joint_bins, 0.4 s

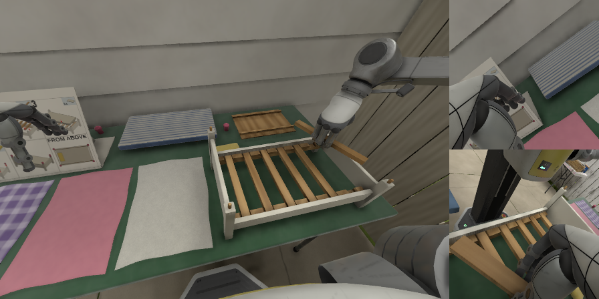R joints 103 101 -115 105 -44 80 73, 419 -402 164, 5 -10 -99, -45 89 -11, 20, tips 13 18 137, 24 55 133, 6 54 131, -10 52 126. L joints 41 97 -18 121 -95 76 -138, 492 352 232, 0 0 -100, -100 0 0, 104, tips 9 10 133, 25 -112 135, 6 -113 135, -11 -113 131. Torso joints 568. Base. Head -12 46. Camera 132 -17 508, 68 -14 -72, -21 -98 0

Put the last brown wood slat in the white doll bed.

122 151 127 139 123 106 162 13 128 128 128 128 128 128 128 128 128 128 128 128 128 128 128 128 128 128 128 255 128 128 128 128 128 128 128 128 128 128 128 128 128 128 128 128 128 128
